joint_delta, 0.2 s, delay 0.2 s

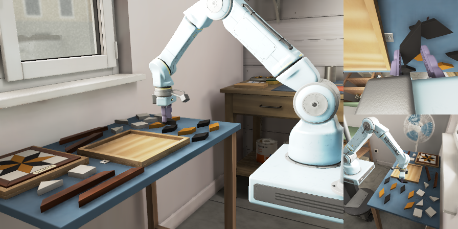R joints -5 39 -9 97 -5 52 -34, 598 -9 848, 1 0 -100, 21 -98 0, 38. Torso joints 441. Camera -136 1040 1146, 54 -81 -22, -84 -55 -4

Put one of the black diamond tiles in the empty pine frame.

R426472540553472465488496
